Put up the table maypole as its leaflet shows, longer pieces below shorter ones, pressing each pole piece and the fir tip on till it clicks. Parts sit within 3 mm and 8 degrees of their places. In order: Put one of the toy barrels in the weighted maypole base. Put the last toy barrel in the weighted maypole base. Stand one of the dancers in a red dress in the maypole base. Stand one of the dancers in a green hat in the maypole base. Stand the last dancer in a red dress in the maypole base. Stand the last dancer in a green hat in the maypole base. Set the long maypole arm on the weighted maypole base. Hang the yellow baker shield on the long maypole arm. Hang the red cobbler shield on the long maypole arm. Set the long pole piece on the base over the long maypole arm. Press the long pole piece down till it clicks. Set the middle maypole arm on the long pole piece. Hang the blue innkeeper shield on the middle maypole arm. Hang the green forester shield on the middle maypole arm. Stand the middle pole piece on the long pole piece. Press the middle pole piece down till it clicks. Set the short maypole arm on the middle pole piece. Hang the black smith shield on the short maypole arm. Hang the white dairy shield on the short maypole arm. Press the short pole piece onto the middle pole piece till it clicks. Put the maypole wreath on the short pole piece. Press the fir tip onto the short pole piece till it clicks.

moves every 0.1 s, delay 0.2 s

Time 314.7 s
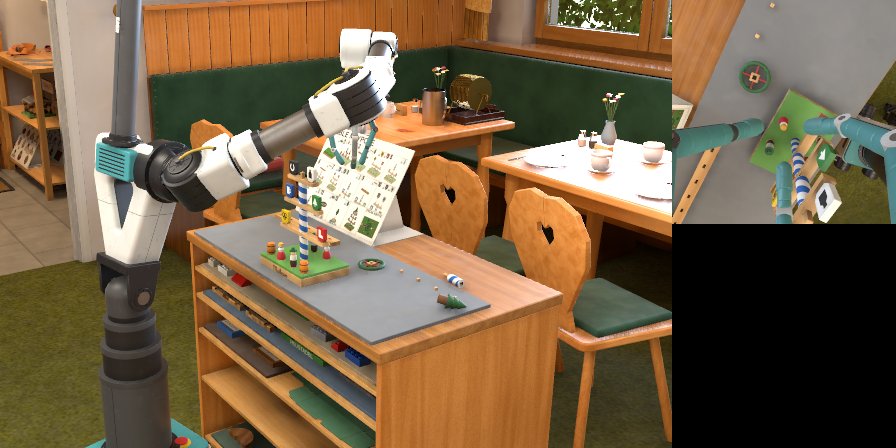C519 R514643784496600499417496445042t500472700i524513699m476514699e509586698

R566546505497502503500
R563550505497502503500
R560554505498502503500
R555559504498502503500
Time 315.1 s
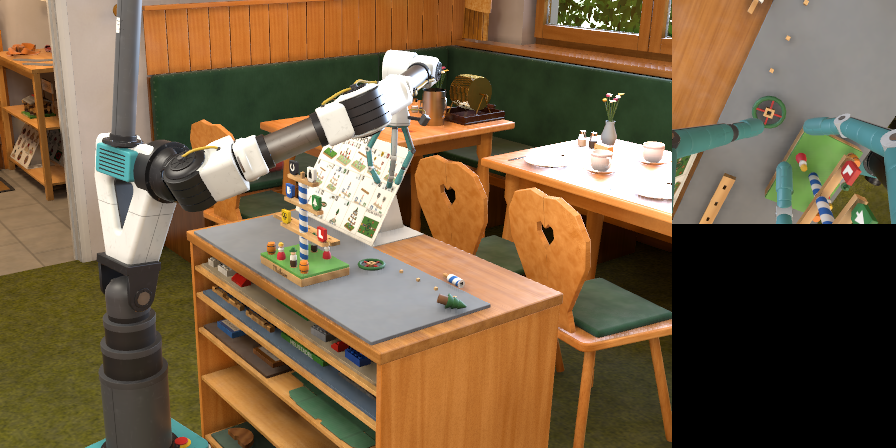C519 R537658786491599495416490447042t500472700i524513699m476514699e512594707

R549563503498502503500
R540567502497502503500
R530568501497502503500
R519563500498502502500
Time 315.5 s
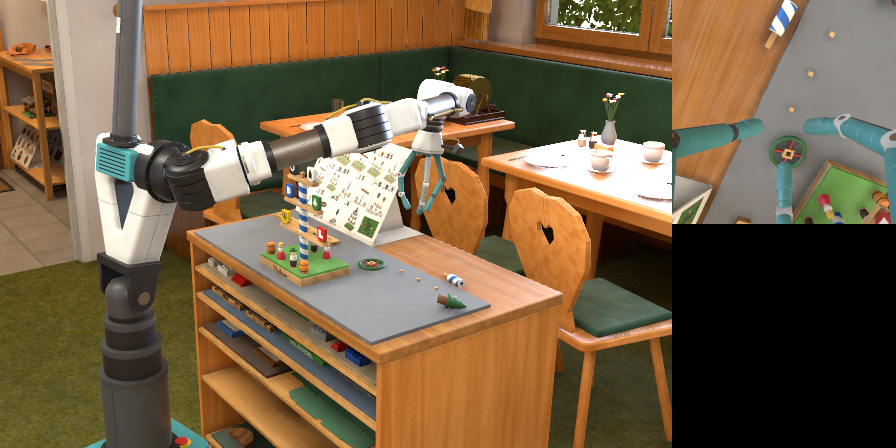C519 R555677787486599493415484449042t500472700i524513699m476514699e513608721

R510552499498501502500
R503537498499501501500
R499521499
hold
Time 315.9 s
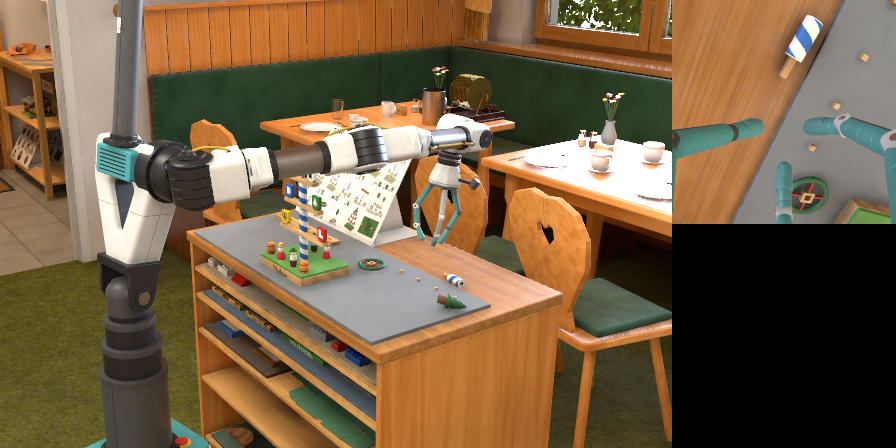C519 R561697787482598490415479452042t500472700i524513699m476514699e511622731

hold
hold
hold
hold
